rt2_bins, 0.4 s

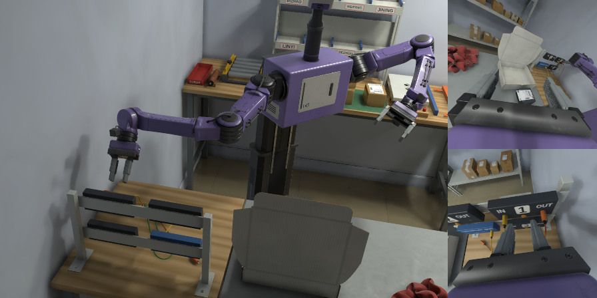R 161 -863 288, 57 -47 -67, -63 -78 0, 34. L 460 53 397, 31 -92 -25, -87 -38 32, 94. Base. Camera 1415 -1247 1222, -72 45 -53, 51 86 4

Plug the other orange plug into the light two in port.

0 172 183 98 128 126 167 162 128 128 128 128 128 128 0 128 128 128
